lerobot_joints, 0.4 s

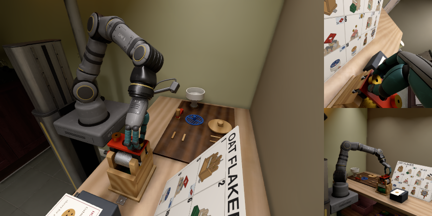R joints -43 24 -72 100 -13 56 73, 443 -210 175, 1 0 -100, -1 -100 0, 20, tips 9 22 104, 15 53 105, 3 56 106. Torso joints 528. Base. Camera 606 -464 453, -31 80 -51, 94 35 -2
{"j1.pos": -43.1, "j2.pos": 24.4, "j3.pos": -71.5, "j4.pos": 100.2, "j5.pos": -12.8, "j6.pos": 56.3, "j7.pos": 72.8, "grip.pos": 25, "thumb_x.pos": 9.0, "thumb_y.pos": 21.8, "thumb_z.pos": 104.4, "index_x.pos": 15.5, "index_y.pos": 53.3, "index_z.pos": 104.6, "middle_x.pos": 2.6, "middle_y.pos": 55.7, "middle_z.pos": 105.6, "t1.pos": 528.0, "forward.pos": 0.0, "left.pos": 0.0, "turn_left.pos": 0.0}

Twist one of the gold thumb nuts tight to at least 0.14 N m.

{"j1.pos": -43.4, "j2.pos": 24.1, "j3.pos": -71.8, "j4.pos": 100.4, "j5.pos": -13.0, "j6.pos": 56.6, "j7.pos": 72.9, "grip.pos": 44, "thumb_x.pos": 10.4, "thumb_y.pos": 12.4, "thumb_z.pos": 104.4, "index_x.pos": 15.0, "index_y.pos": 64.1, "index_z.pos": 104.9, "middle_x.pos": 2.6, "middle_y.pos": 64.4, "middle_z.pos": 105.6, "t1.pos": 527.9, "forward.pos": 0.2, "left.pos": 0.0, "turn_left.pos": 0.0}
